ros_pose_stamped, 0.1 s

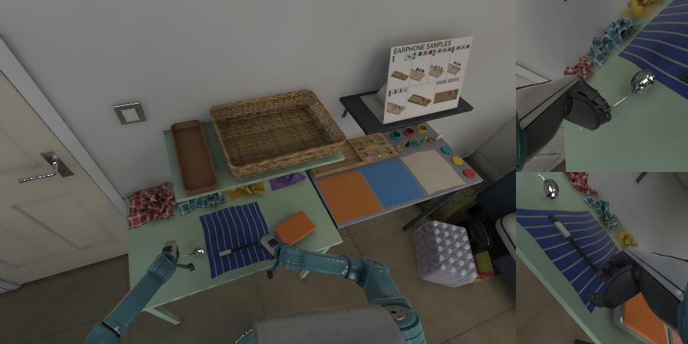R 448 -94 52, 0 -1 -100, 98 21 0, 36, tips 15 21 124, 21 72 125, 4 72 126. L 536 262 50, -4 0 -100, -100 3 4, 0, tips 15 -39 123, 22 -51 124, 5 -53 124. Base. Camera 156 110 1095, 53 -23 -81, -32 -95 6
right_pose: {position: {x: 0.4483, y: -0.0936, z: 0.0523}, orientation: {x: 0.628, y: 0.778, z: -0.002, w: 0.003}}
right_gripper: {position: 0.0358}
right_thumb: {thumb_x: 0.0150, thumb_y: 0.0213, thumb_z: 0.1242}
right_index: {index_x: 0.0211, index_y: 0.0720, index_z: 0.1255}
right_middle: {middle_x: 0.0041, middle_y: 0.0722, middle_z: 0.1256}
left_pose: {position: {x: 0.5357, y: 0.2617, z: 0.0496}, orientation: {x: 0.696, y: -0.717, z: -0.013, w: 0.013}}
left_gripper: {position: 0.0000}
left_thumb: {thumb_x: 0.0153, thumb_y: -0.0393, thumb_z: 0.1228}
left_index: {index_x: 0.0217, index_y: -0.0512, index_z: 0.1244}
left_middle: {middle_x: 0.0048, middle_y: -0.0533, middle_z: 0.1238}
base: {forward: 0.0000, left: 0.0000, turn_left: 0.000}

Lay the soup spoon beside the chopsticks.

right_pose: {position: {x: 0.4482, y: -0.0938, z: 0.0525}, orientation: {x: 0.628, y: 0.778, z: -0.001, w: 0.003}}
right_gripper: {position: 0.0360}
right_thumb: {thumb_x: 0.0152, thumb_y: 0.0210, thumb_z: 0.1242}
right_index: {index_x: 0.0210, index_y: 0.0715, index_z: 0.1254}
right_middle: {middle_x: 0.0041, middle_y: 0.0719, middle_z: 0.1255}
left_pose: {position: {x: 0.5354, y: 0.2212, z: 0.0505}, orientation: {x: 0.696, y: -0.716, z: -0.039, w: 0.036}}
left_thumb: {thumb_x: 0.0171, thumb_y: -0.0533, thumb_z: 0.1176}
left_index: {index_x: 0.0198, index_y: -0.0422, index_z: 0.1200}
left_middle: {middle_x: 0.0049, middle_y: -0.0490, middle_z: 0.1217}
